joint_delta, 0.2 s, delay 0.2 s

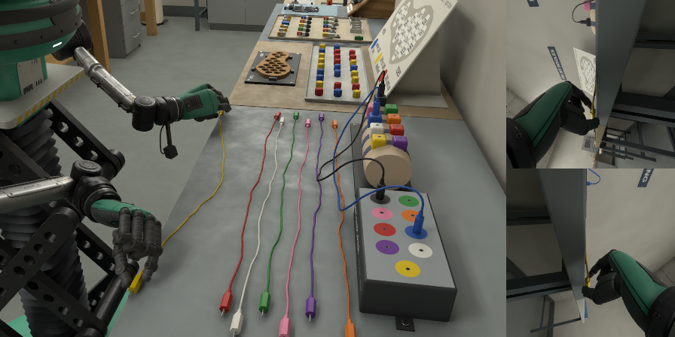R joints 5 45 -67 114 -61 -109 62, 314 -286 10, 25 -85 -47, 87 -1 49, 10, tips 15 29 124, 15 64 125, 7 44 75, -9 40 66, -21 39 60. L joints -27 31 -27 116 -78 -80 57, 315 338 8, 24 85 -48, -87 -3 -49, 9, tips 15 -29 125, 15 -64 125, 6 -43 74, -10 -40 66, -21 -39 60. Torso joints 310. Base. Camera 555 -814 508, -12 86 -49, 99 14 1

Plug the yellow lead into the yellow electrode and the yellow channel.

R475432547438439484429499t500500500i500500500m500500500r500500499l500500500 L546449480435444445458501t500500500i500500500m500500500r500500499l500500500 B500500500
